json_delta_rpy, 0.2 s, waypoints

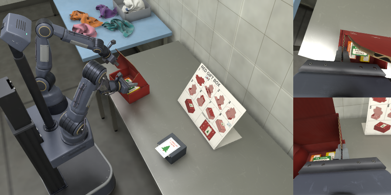R 522 -107 917, 92 -4 -39, -5 -100 -2, 2. L 523 112 936, 48 1 -87, 5 -100 2, 2. Base. Camera -131 -1206 2127, 38 57 -72, 81 -58 -3

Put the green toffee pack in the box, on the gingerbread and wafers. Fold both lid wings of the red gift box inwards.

{"right": {"position": {"x": -6.8, "y": -0.4, "z": -14.2}, "rotation": {"roll": 0.1, "pitch": -7.6, "yaw": 0.0}, "grip": 0.00}, "left": {"position": {"x": -9.7, "y": 0.2, "z": -12.5}, "rotation": {"roll": 0.1, "pitch": -7.6, "yaw": 0.0}, "grip": 0.00}, "base": {"forward": -0.2, "left": 0.1, "turn_left": 0.0}}
